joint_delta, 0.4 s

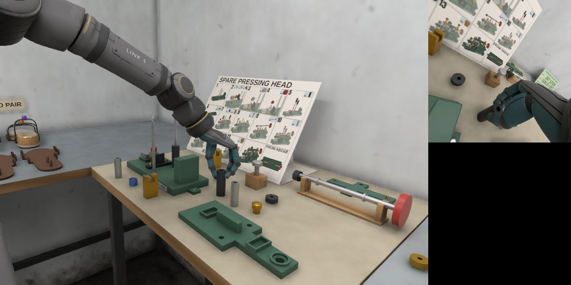R joints -51 47 -44 87 3 31 52, 593 116 877, 0 0 -100, 87 -50 0, 15, tips 14 25 105, 18 54 105, 4 51 105. Torso joints 511. Base. Camera 164 -355 1117, 63 73 -25, 76 -65 3

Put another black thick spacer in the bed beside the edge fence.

R497489496501497508497485t499511496i499495498m500494497 B500500500
